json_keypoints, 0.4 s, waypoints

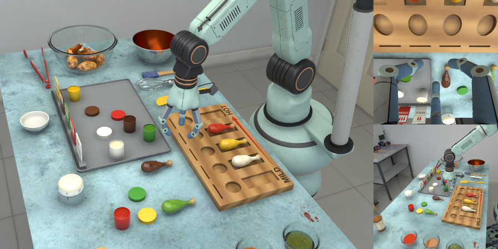R 387 87 96, 4 1 -100, 50 87 3, 54, tips 0 -35 146, 30 17 146, -30 18 146. Base. Camera 822 978 871, -36 -71 -61, -91 41 7
{"arm": {"points": [382.3, 86.4, 216.2, 368.7, 55.6, 95.4, 405.2, 119.4, 97.3], "thumb": [0.0, -34.8, 146.3], "index": [29.9, 17.3, 146.5], "middle": [-30.1, 17.6, 146.1]}, "base": [0.0, 0.0, 0.000]}

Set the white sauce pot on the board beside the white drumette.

{"arm": {"points": [538.6, 42.3, 210.1, 520.6, 10.9, 89.9, 557.6, 74.4, 90.3], "thumb": [0.0, -34.9, 146.3], "index": [30.0, 17.5, 146.4], "middle": [-30.3, 17.6, 146.0]}, "base": [-0.1, 0.0, 0.000]}
